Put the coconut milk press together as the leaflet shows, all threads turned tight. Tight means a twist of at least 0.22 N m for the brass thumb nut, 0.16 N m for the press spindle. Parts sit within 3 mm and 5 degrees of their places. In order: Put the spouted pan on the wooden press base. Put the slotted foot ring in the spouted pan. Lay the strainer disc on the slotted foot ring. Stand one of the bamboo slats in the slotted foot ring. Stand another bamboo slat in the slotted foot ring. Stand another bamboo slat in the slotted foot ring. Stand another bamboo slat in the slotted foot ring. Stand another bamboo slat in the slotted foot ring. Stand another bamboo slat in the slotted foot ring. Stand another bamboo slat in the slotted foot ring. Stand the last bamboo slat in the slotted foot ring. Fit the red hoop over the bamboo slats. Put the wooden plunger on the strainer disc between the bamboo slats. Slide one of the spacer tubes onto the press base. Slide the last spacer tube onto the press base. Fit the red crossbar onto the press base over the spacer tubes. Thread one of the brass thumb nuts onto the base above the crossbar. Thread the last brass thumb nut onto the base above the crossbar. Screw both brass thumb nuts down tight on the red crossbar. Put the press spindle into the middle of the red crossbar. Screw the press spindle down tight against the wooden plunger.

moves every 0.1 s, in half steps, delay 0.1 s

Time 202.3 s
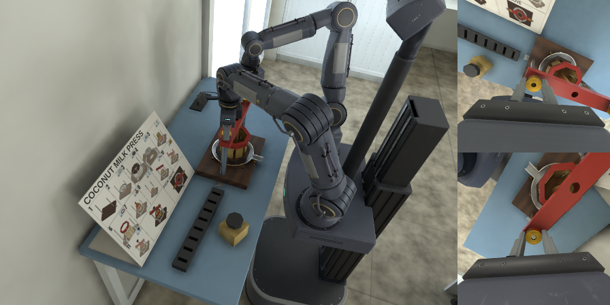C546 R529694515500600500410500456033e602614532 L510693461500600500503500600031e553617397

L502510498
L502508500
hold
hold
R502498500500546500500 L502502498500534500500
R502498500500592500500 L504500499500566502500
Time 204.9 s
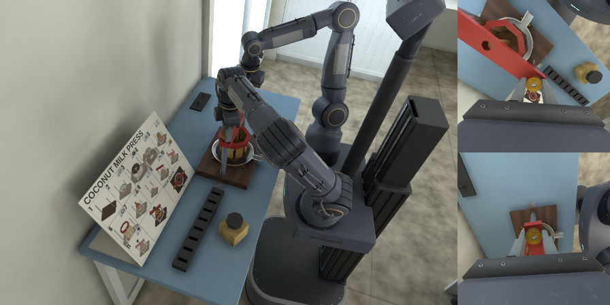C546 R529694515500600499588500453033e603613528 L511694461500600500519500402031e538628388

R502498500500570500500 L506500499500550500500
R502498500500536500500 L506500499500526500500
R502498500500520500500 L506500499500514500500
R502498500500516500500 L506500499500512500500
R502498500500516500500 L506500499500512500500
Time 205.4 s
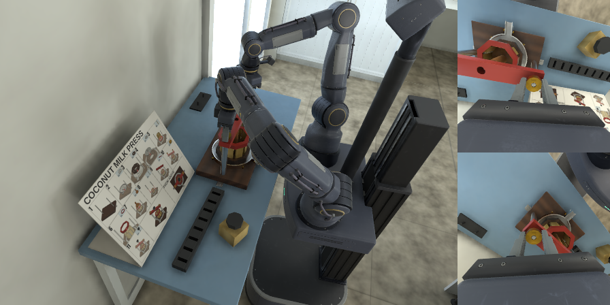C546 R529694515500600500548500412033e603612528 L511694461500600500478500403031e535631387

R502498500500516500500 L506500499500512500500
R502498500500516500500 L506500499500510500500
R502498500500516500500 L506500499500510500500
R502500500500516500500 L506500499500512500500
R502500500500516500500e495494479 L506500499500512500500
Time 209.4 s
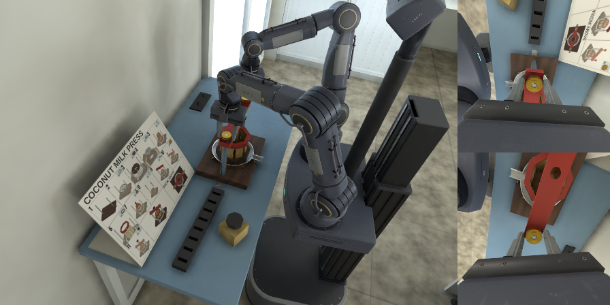C546 R529694516500600500402500481041e603612526 L511694461500600500402500520041e558615402

R502498498500434500500 L500500500500430502500
R502498498500476500500 L500498498500474502500
L502498498500496500500
hold
hold
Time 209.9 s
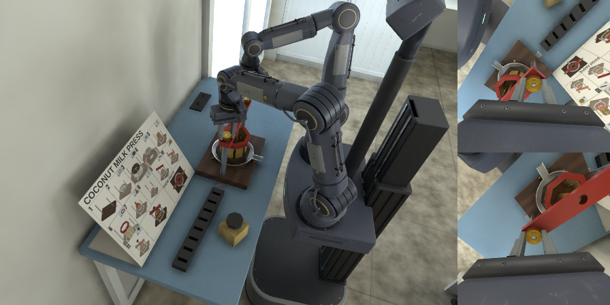C546 R529694515500600500423500436031e603612527 L510695461499600500405499467031e560614404

hold
hold
R502500500500546500500 L504498499500548500500
R502500500500590500500 L504498499500596500500
R502500500500606500500 L504498499500612498500
R502500500500610500500 L504498499500616498500
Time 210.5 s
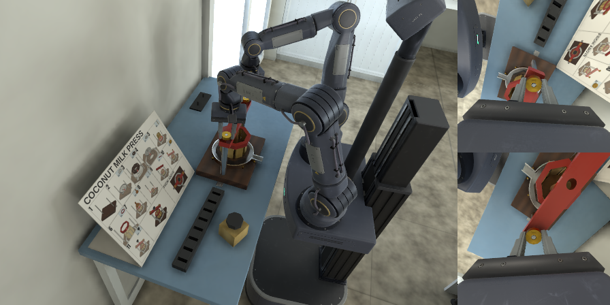C546 R529694515500600500404500472031e603612526 L510695461499600500401499510031e559614403

R502500500500610500500 L504498499498616500500
R502500500500606500500 L504498499498614500500e478510484
R502500500500608500500 L504498499498616500500
R502500500502608500500e498496488 L504498499498614500500
R502500500500608498500 L504498499498614500500
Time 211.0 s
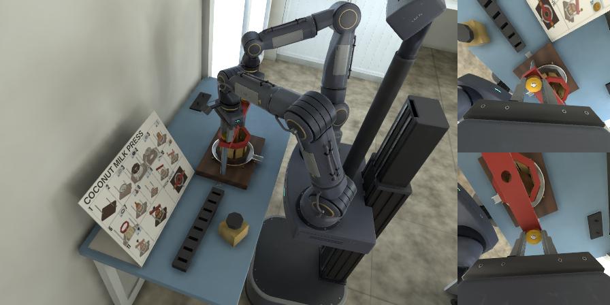C546 R529694515500600499426500568031e603612526 L511695461499600500462499592031e554616398

R502500500500606498500 L504498499498612500500
R502500500502608500500 L504498499498614500500
R502500500500608500500 L504498499498616500500
R502500500500608498500 L504498499498616500500
R502500500500606498500 L504498499498614500500
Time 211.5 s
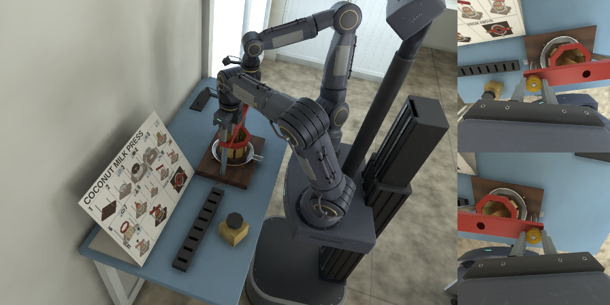C546 R529694515500600499518501598031e603611524 L511695461500600501561500579031e550619395

R502498500500608498500 L504498499498614502500
R502498500502606498500 L504498499498614502500e478516486
R502498500502606498500 L504498499498614502500
R502498500502606498500 L504498499498614502500
R502498500502610498500 L504498501500616502500
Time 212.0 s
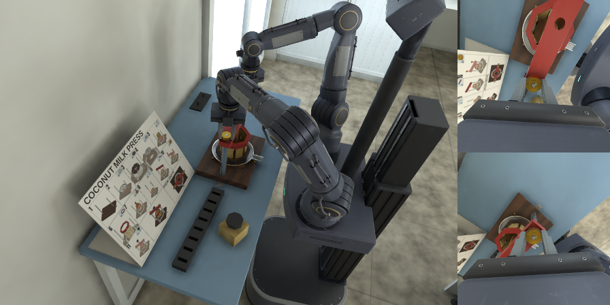C546 R529694515500600499593500538031e603611523 L510695461500600500599500485031e545622392

R502498500500606498500 L506498501500614500500
R502498500500606498500 L506498499500614500500
R502498500500606498500e495496483 L506498499500614500500e474522486
R502498500500608498500 L506498499500614500500
R504498501500608498500 L506498499500614500500
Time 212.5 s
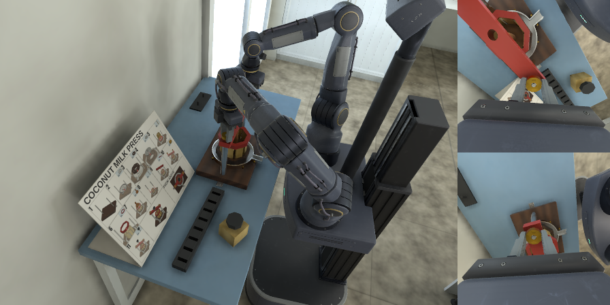C546 R529694515499600500582500442031e603610521 L510695461500600500537500407031e540627389

R504498501500610498500 L506498499500616500500
R504498501500600498510 L506498499500608500510
R504498501500560498500 L506498499500566500500
R504498501500522498500 L506498499500524500500
hold
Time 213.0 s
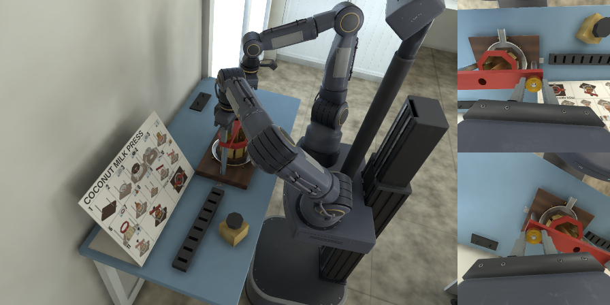C546 R529695515500600500517500401031e603610518 L511695461500600500456500410040e534632386

hold
R500500500500498500500
R500500498500490500500 L500500500500492500500
R502498498500452500500 L500500500500454500500e506496503
R502498500500412500500 L502498500500412500500
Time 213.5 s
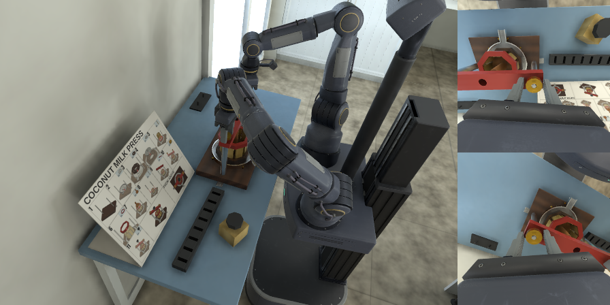C546 R529695515500600500523500403041e603610518 L511695461500600500461500408041e534632386

R502498500500390500500 L502498498500390502500
R502498498498388500500 L502498498500388502500
R502500498498388500500 L502498498500388500500
R502500498500388502500 L502498500500388500500
R502498498500386502500 L502498500500386500500e517484509
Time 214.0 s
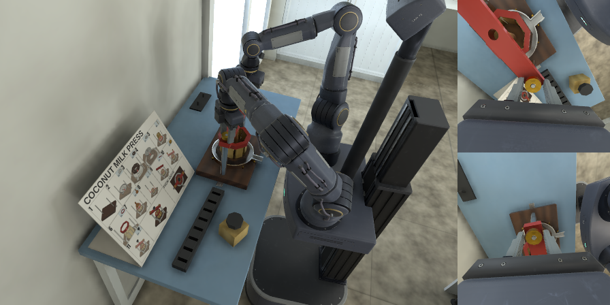C546 R529695516500600500595500468041e603611521 L511695461500600500558500418041e540626389

R502498500500386500500 L502498498502386500500
R502498500500388500500 L500498498502388500500
R502498498500386500500 L502498498500388500500
R502500498500388500500 L502498500500388500500
R502500498500388500500 L502500500500388500500
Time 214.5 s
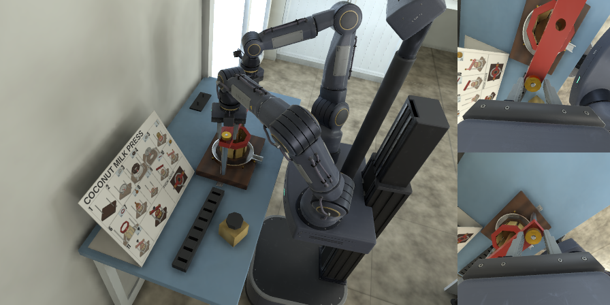C546 R529694516500600500574500567041e603611523 L511695461500600500599500511041e546622392

R502498500500388500500 L502500498500388500500
R502498500500386500500 L502498498500386500500
R502498498500386500500 L502498498500386500500e511492510
R502500498500386500500 L502498498500386500500
R502500498500386500500 L500500498500386500500
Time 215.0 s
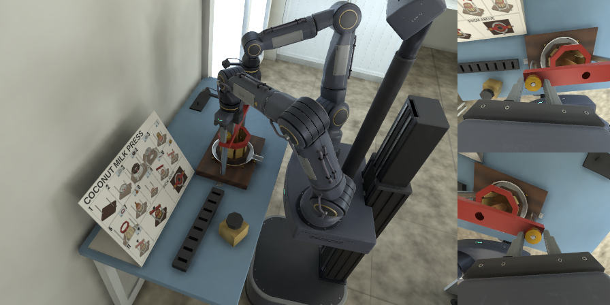C546 R529695516500600500468500595041e603611525 L511695461500600500530500595041e551618396

R502498498500386500500 L502498500500386500500
R502498500500388500500 L502498500500388500500
R502498500500386500500 L502498500500388502500
R502498498498386500500e499500496 L502498498500388502500
R500498498498388500500 L502498498502388500500
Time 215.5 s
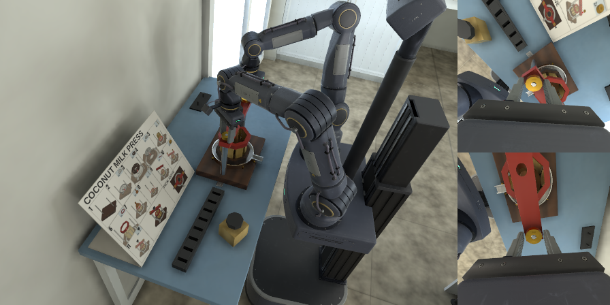C546 R529695516500600500404500529041e603612526 L511695461500600499440500580041e555616399

R500498498500388502500 L502500498502388500500
R502500500500388502500 L500500498500388500500
R502500500500386502500 L502498500500386500500
R502498498500394500460 L502498500500394500460
R502498498500436500500 L502500498500436502500
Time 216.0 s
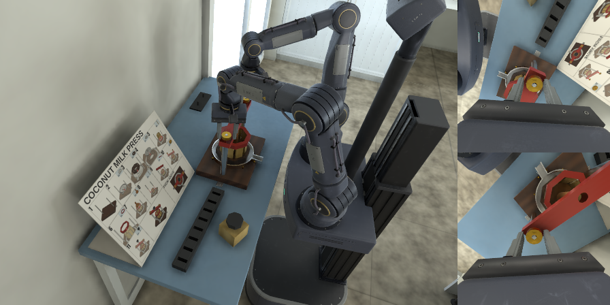C546 R529695516500600500428500431041e603612526 L511695461500600500401500487041e559614403

R500498498500478500500 L502500498500478502500
L502498498500496500500
L502498498
hold
R504498501500500500500
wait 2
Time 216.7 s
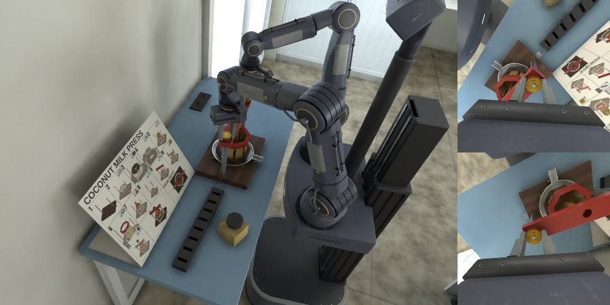C546 R529695515500600500442500418031e603612527 L510695461499600500405499468031e560614404

R502498500500548500500 L504498499500548500500e487504490
R502498500500594500500 L504498499500594500500
R502498500502612500500 L504498499500612498500
R502498500502612500500 L504498499498614498500
R502498500500614500500 L506498499498616500500
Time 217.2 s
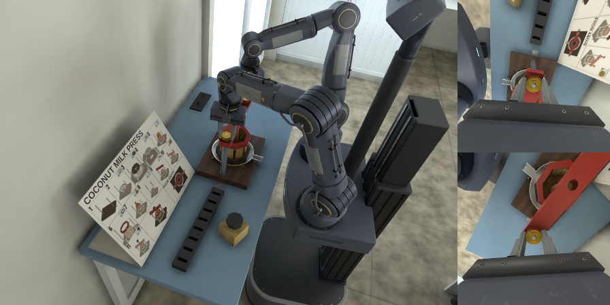C546 R529695515500600500404500471031e603612526 L510695461499600500405499531031e558615402

R502498500500614500500 L506498499498616500500
R502498500502614498500 L506498499498616500500
R502498500500614498500 L506498499498616500500
R502498500500612498500 L506498499498616500500
R502498500500612498500 L506498499498616500500e478514486
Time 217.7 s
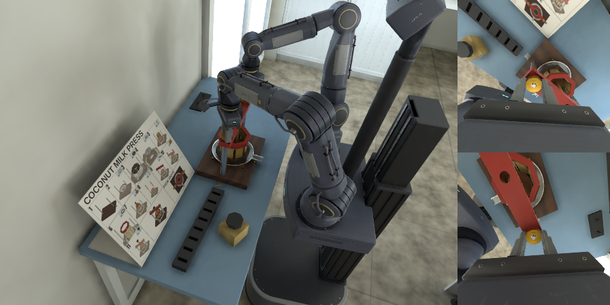C546 R529695515500600500428500569031e603612525 L510695461499600501481499598031e554616398

R502498500500612500500 L506498499498614500500
R502498500500616500500 L506498499498616500500
R502498500500614498500e494496487 L506498499498616500500
R502498500500614498500 L506498499498616500500
R502498500500614500500 L506498499498616500500
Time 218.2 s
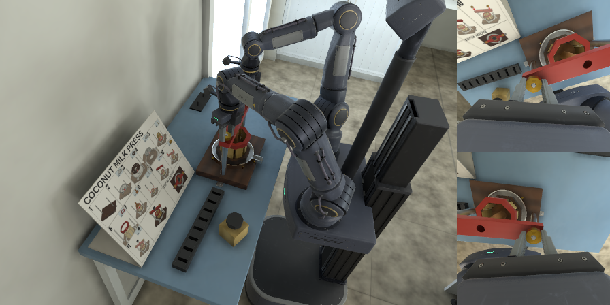C546 R529695515500600500524500597031e603611524 L510695461500600501576499564031e549619394

R502498500500612500500 L504498499498614502500
R502498500500612498500 L504498499498614502500
R502498500500616498500 L504498499498616502500
R502498500500614498500 L504498499498616502500e476518486
R502498500500612498500 L504498499500616502500
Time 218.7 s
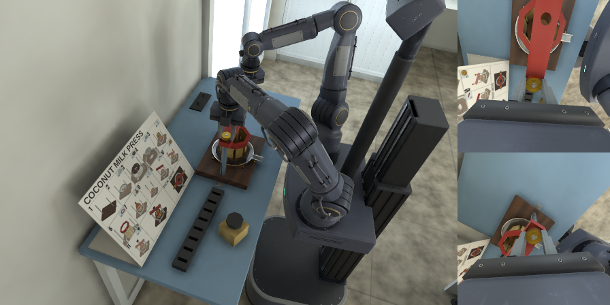C546 R529695515500600499599500515031e603611522 L511695461500600500589500455031e543624391

R502498500500612498500 L504498499500614500500
R502498500500612498500 L504498499500612500500
R504498501500614498500e495496483 L504498499500614500500
R504498501500612498500 L504498499500614500500
R504498501500614498500 L504498499500616500500e470530487
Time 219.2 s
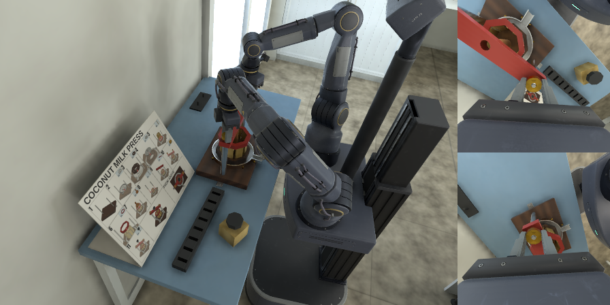C546 R529695515499600500570500429031e603610520 L511695461500600500516500401031e538628388

R504498501500606498510 L504498499500608500510
R504498501500566498500 L504498499500568500500
R504498501500526498500
L504498499500506500500
hold
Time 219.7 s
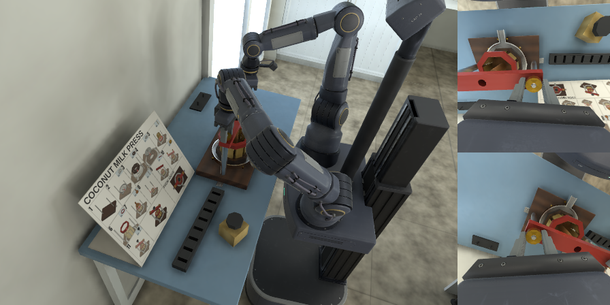C546 R529695516500600500516500401041e603610518 L511695461500600500456500410041e534633386

hold
R500500498500492500500 L500500500500492500500
R500500498500458500500 L502498500500452500500
R502498500500424500500 L502498500500410500500
R504498501500406500500 L502498500500390502500
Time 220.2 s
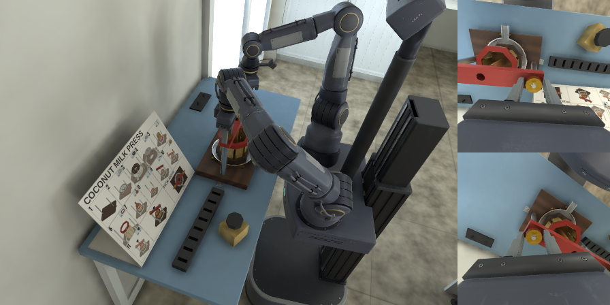C546 R529695515500600500536500407041e602610518 L511695461500600500478500402041e534632387

R502498498498404500500 L502498498500388502500
R502498498498404500500 L502498498500390500500
R502498500500402502500 L502498498502388500500e517484509
R502500500500404502500 L502498500502388500500
R502500498500406500500 L502500500500388500500
